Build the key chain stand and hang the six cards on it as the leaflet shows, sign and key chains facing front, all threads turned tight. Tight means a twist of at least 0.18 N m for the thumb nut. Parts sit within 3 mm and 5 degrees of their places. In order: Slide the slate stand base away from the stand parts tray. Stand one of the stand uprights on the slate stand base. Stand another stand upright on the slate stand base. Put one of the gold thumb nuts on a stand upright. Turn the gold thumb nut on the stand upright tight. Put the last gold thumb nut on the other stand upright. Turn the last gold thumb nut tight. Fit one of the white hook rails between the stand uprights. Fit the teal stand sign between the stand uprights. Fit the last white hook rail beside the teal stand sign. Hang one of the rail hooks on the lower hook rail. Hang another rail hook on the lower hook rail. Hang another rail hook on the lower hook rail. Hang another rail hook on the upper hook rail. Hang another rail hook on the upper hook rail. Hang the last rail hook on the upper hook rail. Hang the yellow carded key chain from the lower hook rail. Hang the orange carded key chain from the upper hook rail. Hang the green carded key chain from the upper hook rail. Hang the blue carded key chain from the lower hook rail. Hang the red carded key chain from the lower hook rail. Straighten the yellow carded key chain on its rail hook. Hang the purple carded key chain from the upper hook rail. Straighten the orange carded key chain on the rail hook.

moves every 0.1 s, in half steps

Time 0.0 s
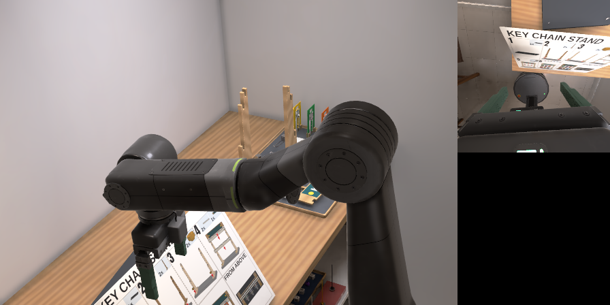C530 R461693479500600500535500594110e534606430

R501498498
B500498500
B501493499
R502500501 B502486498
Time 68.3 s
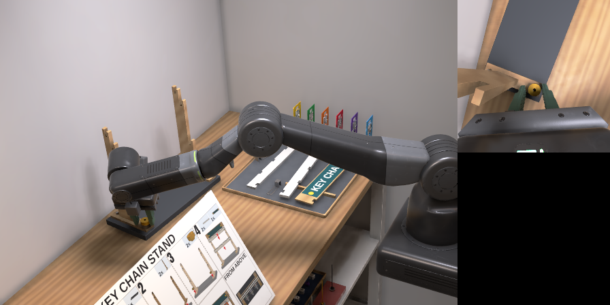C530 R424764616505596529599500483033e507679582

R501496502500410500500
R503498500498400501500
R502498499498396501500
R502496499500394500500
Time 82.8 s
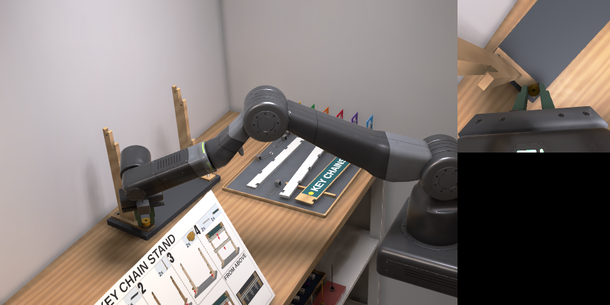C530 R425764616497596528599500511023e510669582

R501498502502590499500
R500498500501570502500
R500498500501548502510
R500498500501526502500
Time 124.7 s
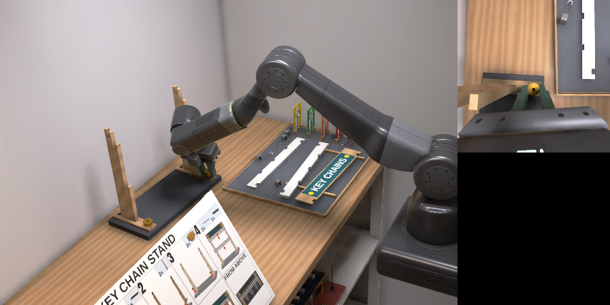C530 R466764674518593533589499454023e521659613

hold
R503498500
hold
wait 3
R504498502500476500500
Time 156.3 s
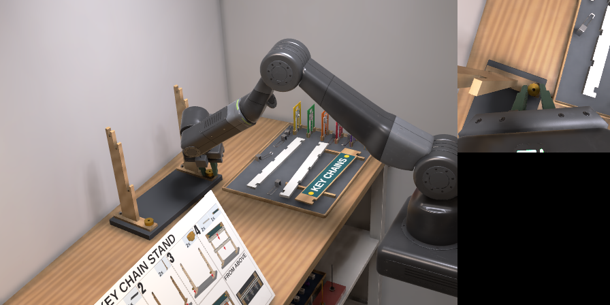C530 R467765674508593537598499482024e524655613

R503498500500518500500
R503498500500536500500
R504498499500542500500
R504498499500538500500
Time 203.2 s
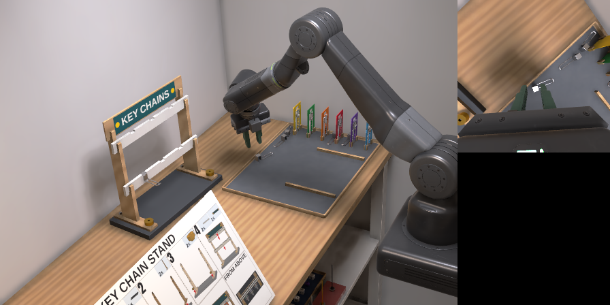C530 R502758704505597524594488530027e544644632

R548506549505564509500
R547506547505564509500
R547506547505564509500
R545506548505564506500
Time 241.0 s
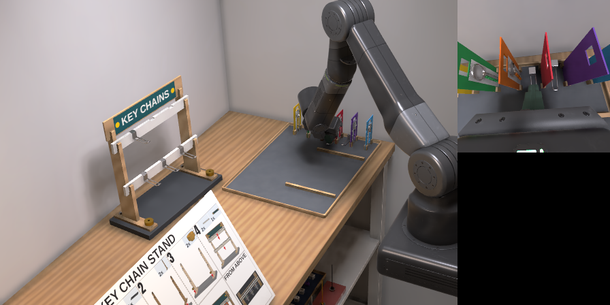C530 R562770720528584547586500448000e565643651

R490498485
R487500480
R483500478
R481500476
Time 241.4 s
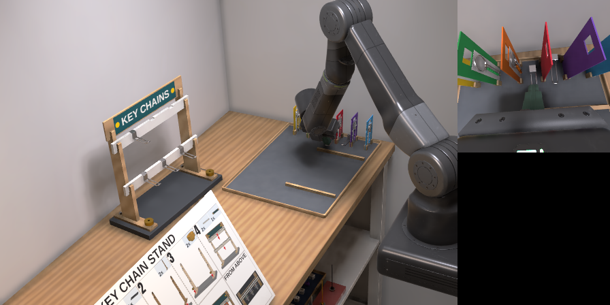C530 R559770717528584547586500448000e563642649

R483500475
R486500478
R489500483
R493500488
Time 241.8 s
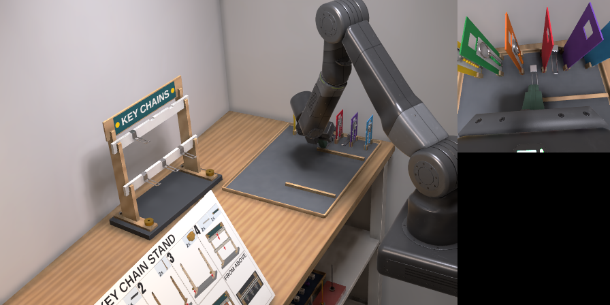C530 R556770713528584547586500448000e561642647

hold
hold
hold
R502490499
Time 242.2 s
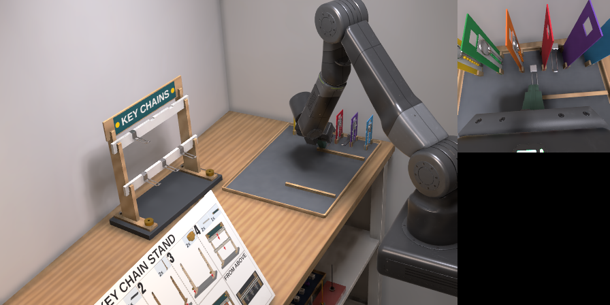C530 R556770713528584547586500448000e561642646

R503480500
R504468505494500502500
R505460509485500507526
R510464510476500514500
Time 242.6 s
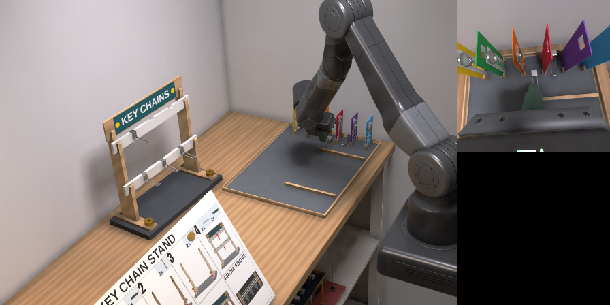C530 R556764714525588540586499448000e563638644

R513478507471498518500
R512500506471498518500
R508514507476498514500
R504512502
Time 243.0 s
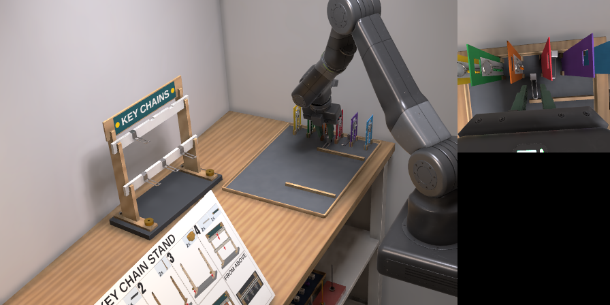C530 R558764716514596524586500449026e568636646

R502504499
R502498496500500500500
hold
hold
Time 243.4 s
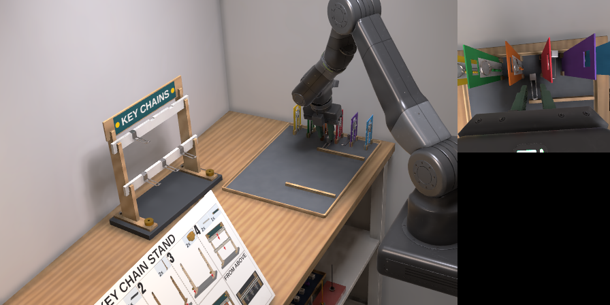C530 R559764716513597522586500450026e568637647

R504514502
R507530505
R506534508498500501500
R505528506
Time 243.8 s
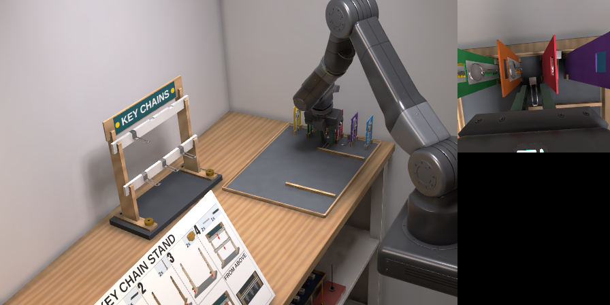C530 R560770718513597522586500450026e568640650

R504514502
hold
R500498497
R500500497500498500474
hold
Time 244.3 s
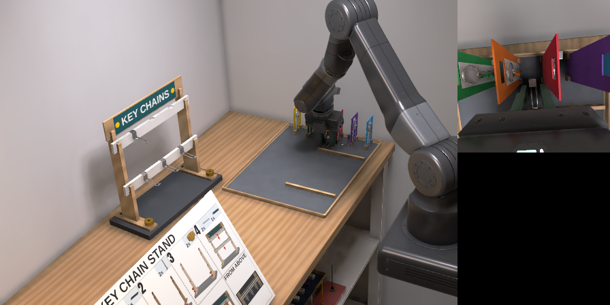C530 R560772718513597522587500450026e567642651

R500498497
hold
hold
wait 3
R500484497
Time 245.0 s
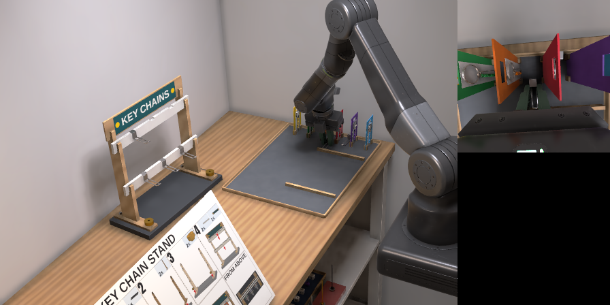C530 R560771718513597522587500450013e567642651

R499468496
R482452486500494500500
R459442474500486500500
R431438458497476500500
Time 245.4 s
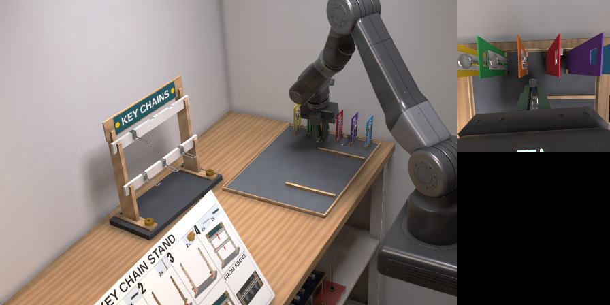C530 R556763715512597522589500455013e568636645

R410440446496468501500
R397442441496464501500
R396444439496462501500
R398444438496462501500
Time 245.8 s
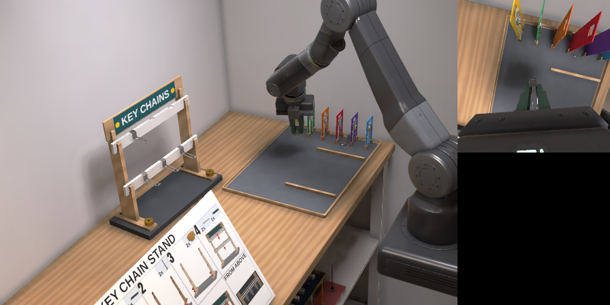C530 R535751704506597522598499479013e563629633

R398444438496462501500
R398442438497462502500
R398444438497464502500
R398442438497464502500
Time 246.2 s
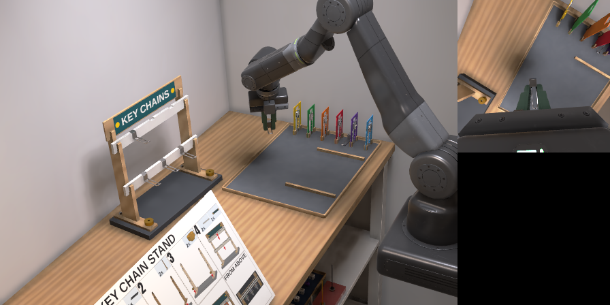C530 R510737689499598520600499509013e559625621

R397442441498462501500
R397442441500462503500
R399444439500464503500
R399444439500464503500
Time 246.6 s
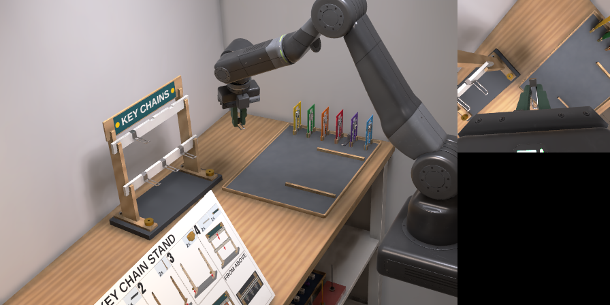C530 R491727678493598519594500533013e555624613

R399444439501462502500
R399442439502462503500
R399442439504464505500
R399442439504464505500
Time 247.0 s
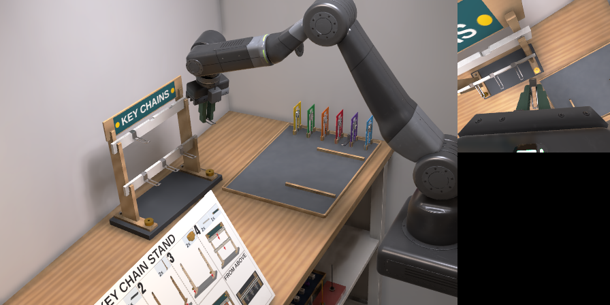C530 R466713664486597518580501560013e549626606

R399444439502462503500
R399444442502464503500
R402450447505466503500
R418464463504472502500
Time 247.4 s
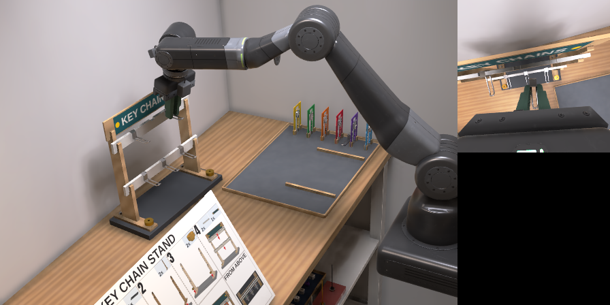C530 R447704653480597516564500577013e540632602

R434482481501480502500
R457498501
R476506509
R492504509
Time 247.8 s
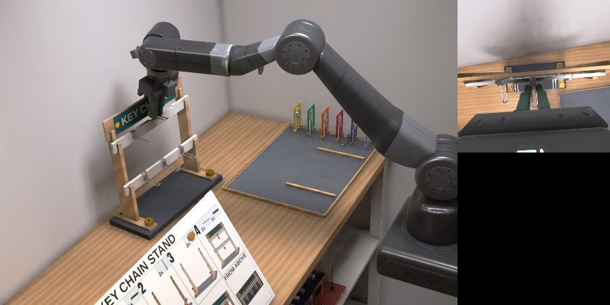C530 R436702652479597515557500582013e532640602

R500502503501500502500
R503498500
hold
hold
hold
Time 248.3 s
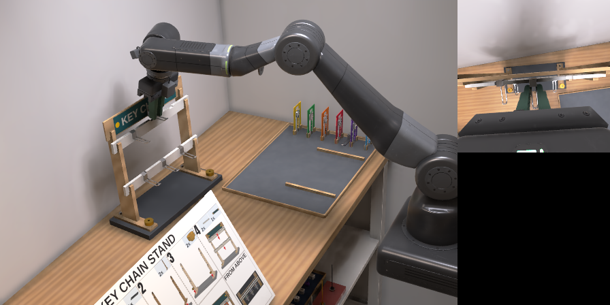C530 R436703652478596515557500582013e532640602

hold
R504498502
hold
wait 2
R503502500
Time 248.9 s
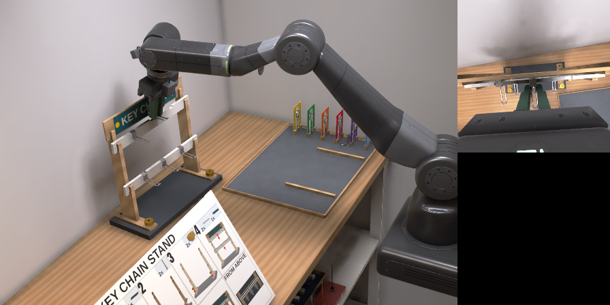C530 R436703653478596515557500582013e532640603

R503508500
R501512502
R501512502
R501514502
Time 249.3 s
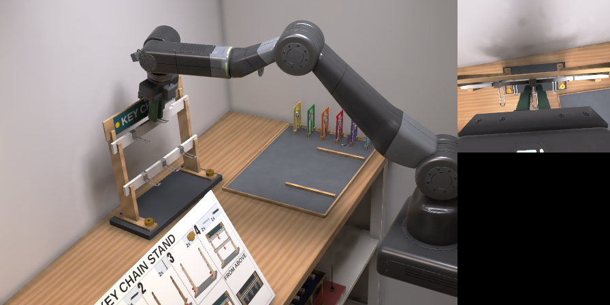C530 R436705653478596515557500582013e532640603

R503514500
R503516500
R502516499
R502512499
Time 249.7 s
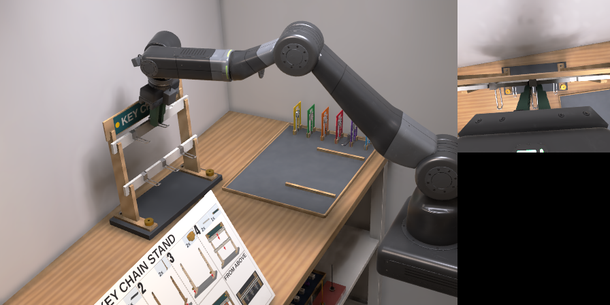C530 R436708653478596515557500582013e531641603

R503508500
R503504500
hold
hold
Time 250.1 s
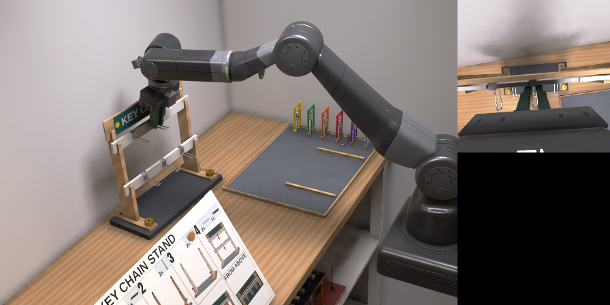C530 R436710653478596515557500582013e531641603

hold
R503500500500500500511
hold
hold
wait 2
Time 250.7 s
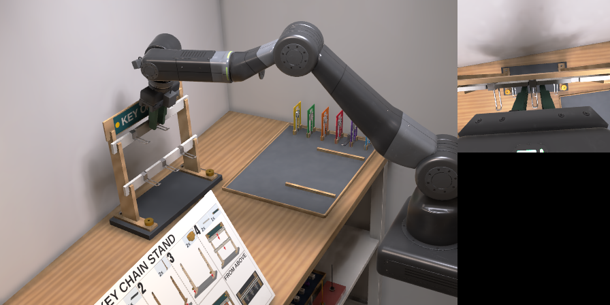C530 R436710653478596515557500582024e531641603

hold
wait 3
R512482499
R526470497500500500476
R561478503
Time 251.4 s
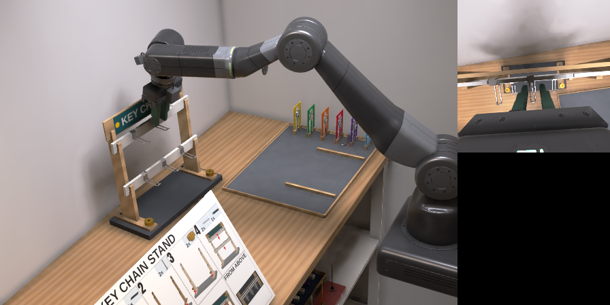C530 R439706653478596515557500582024e533638602

R595500511
R617512520500502500500
R624518522500504500500
R624524522500508497500
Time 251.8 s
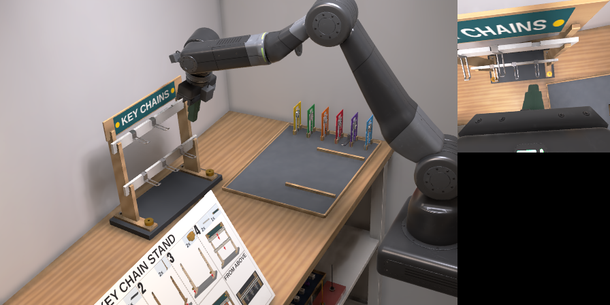C530 R464710657478596516558500581000e550624602

R624526522500512497500
R624528525502518496500
R624528525502522496500
R624530525502526496500
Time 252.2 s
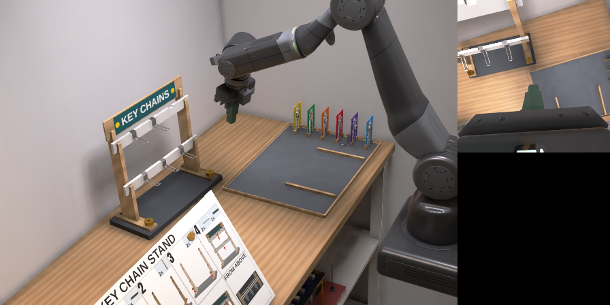C530 R489716662482596519569498572000e564616602

R623530528502530496500
R623530528503532495500
R623530528503532495500
R622532526505534496500
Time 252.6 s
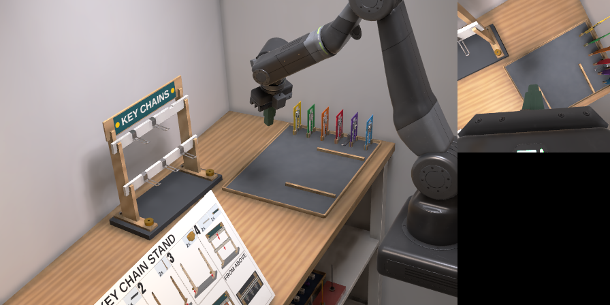C530 R516723668490596525584495554000e574612602

R620532530506534498500
R614534535508536497500
R609538542509538498500
R601544551510540500500
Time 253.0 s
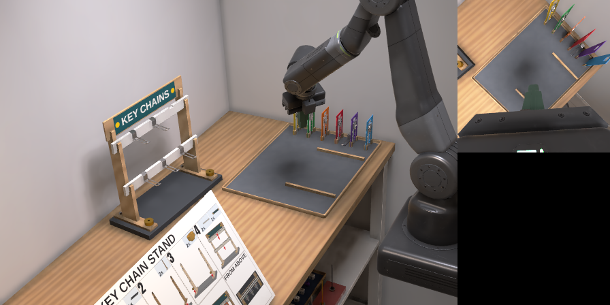C530 R540731676498595531595492530000e580610604

R594548561513544500500
R582552573516546500500
R575556579517548502500
R567560585520552502500
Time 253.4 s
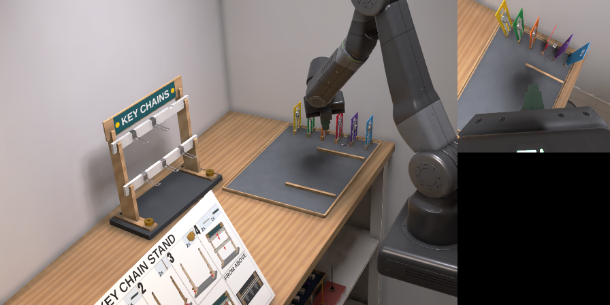C530 R557742691510591540600492495000e577615617

R563562590520554502500
R561564594521554504500
R560562593521552504500
R548558577518542504500
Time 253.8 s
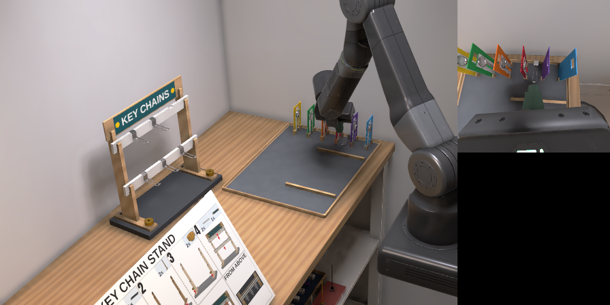C530 R570756710524586545590497457000e574627637

R534548557514528502500
R519528531507514499500
hold
hold
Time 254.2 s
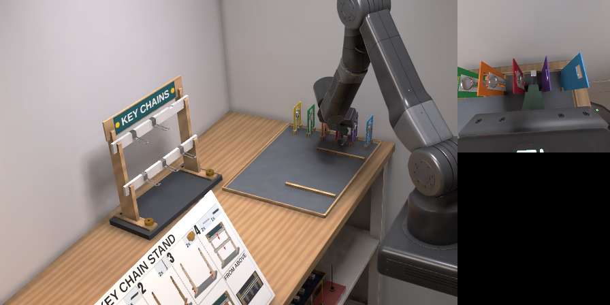C530 R573761716528584546586499449000e574634646

hold
R500498500
hold
R500500500
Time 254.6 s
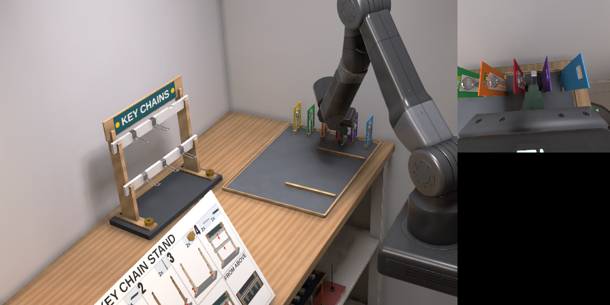C530 R573761716528584546586499449000e574634646

R500506500
R501516502501500502500
R502526503
R504530505
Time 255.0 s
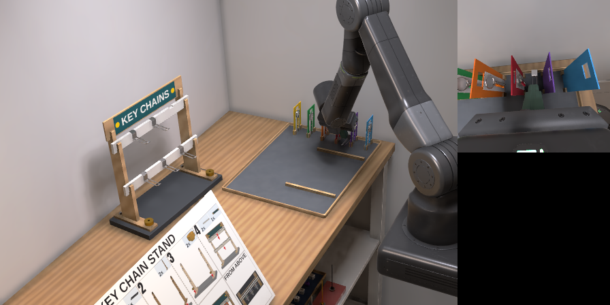C530 R573766717528584547586500449000e574636649

R502528503
R503522500
R502514499
R499506496
